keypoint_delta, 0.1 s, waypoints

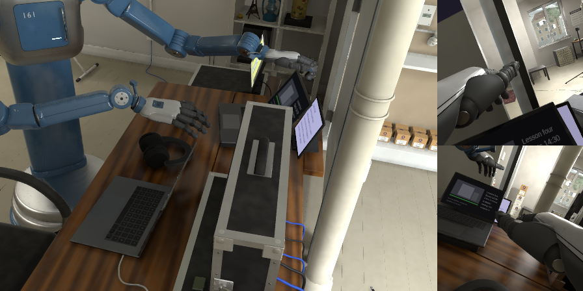R -96 929 1406, 40 89 23, 92 -38 -14, 34, tips 97 124 123, 44 174 162, 8 185 171, -28 175 163, -63 148 141. L 388 809 1597, 49 81 -33, -86 52 -1, 0, tips 92 -136 113, 33 -114 149, 7 -119 158, -19 -112 150, -45 -97 129. Camera 1075, 3 58 81, 100 -6 0

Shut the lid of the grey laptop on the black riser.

R519517524503500491495502499t500500500i500499499r501499500l500499500 L514514491509499509508497508t500500500i500500500m500500500r500500500l500500500
